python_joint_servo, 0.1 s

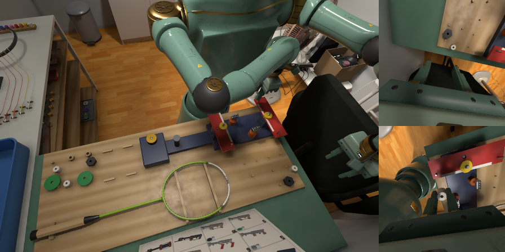R joints 99 -4 -91 115 -127 110 -5, 285 72 162, -1 -1 -100, 100 -3 -1, 21. L joints 105 22 -94 62 130 -109 -15, 626 167 192, 0 0 -100, -100 1 0, 53. Torso joints 262. Base. Camera 658 -339 733, -46 16 -87, 28 96 3
right.servo_j([1.732, -0.062, -1.586, 2.002, -2.209, 1.917, -0.091])
right.gripper.move(0.021)
left.servo_j([1.836, 0.381, -1.646, 1.089, 2.261, -1.898, -0.263])
left.gripper.move(0.053)
torso.move(0.262)
base.move(0.000, 0.000, 0.000)

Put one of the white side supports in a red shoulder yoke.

right.servo_j([1.704, -0.157, -1.617, 1.905, -2.231, 1.879, -0.092])
right.gripper.move(0.000)
left.servo_j([1.836, 0.380, -1.646, 1.088, 2.261, -1.897, -0.263])
